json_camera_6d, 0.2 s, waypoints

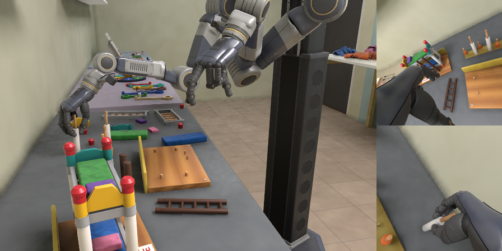R -353 20 1035, -2 96 29, -77 17 -62, 10, tips 16 35 123, 23 59 125, 6 61 125, -10 43 56, -22 42 51. L 54 -72 789, 1 95 32, 82 -19 55, 96, tips 15 12 123, 24 -105 124, 6 -106 125, -10 -40 67, -21 -39 60. Base. Camera 426, -1 -95 -32
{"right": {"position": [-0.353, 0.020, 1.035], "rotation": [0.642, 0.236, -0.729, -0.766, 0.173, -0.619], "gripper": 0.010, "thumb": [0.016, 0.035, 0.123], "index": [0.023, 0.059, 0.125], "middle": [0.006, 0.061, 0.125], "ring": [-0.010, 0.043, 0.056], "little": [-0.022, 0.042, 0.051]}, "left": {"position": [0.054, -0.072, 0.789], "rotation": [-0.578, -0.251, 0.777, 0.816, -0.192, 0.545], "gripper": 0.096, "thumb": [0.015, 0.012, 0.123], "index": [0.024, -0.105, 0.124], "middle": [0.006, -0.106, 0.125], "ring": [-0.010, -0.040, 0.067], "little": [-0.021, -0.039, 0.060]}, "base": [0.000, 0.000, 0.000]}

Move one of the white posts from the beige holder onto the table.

{"right": {"position": [-0.351, 0.022, 1.035], "rotation": [0.642, 0.211, -0.737, -0.767, 0.182, -0.615], "gripper": 0.000, "thumb": [0.015, 0.046, 0.120], "index": [0.023, 0.056, 0.124], "middle": [0.006, 0.054, 0.122], "ring": [-0.010, 0.043, 0.056], "little": [-0.022, 0.042, 0.051]}, "left": {"position": [0.053, -0.072, 0.789], "rotation": [-0.578, -0.251, 0.776, 0.816, -0.191, 0.546], "gripper": 0.096, "thumb": [0.015, 0.012, 0.123], "index": [0.023, -0.106, 0.124], "middle": [0.006, -0.106, 0.125], "ring": [-0.010, -0.040, 0.066], "little": [-0.021, -0.039, 0.060]}, "base": [0.000, 0.000, 0.000]}
